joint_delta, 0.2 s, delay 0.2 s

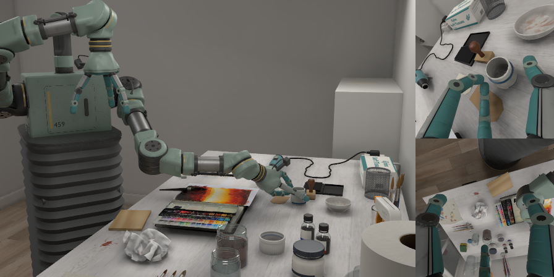R joints 120 7 -88 80 -105 125 122, 452 27 373, 0 0 -100, 0 100 0, 142, tips 0 -82 147, 71 41 147, -71 41 147. L joints 62 -8 82 77 66 45 -58, 481 641 42, -8 86 -51, 100 5 -8, 52, tips 0 82 147, 8 -5 147, -8 -5 147. Torso joints 287. Camera 1709 -286 552, -87 44 -21, 45 89 -1

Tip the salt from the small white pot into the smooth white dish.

L495515498478499500511501t500500500i500500500m500500500
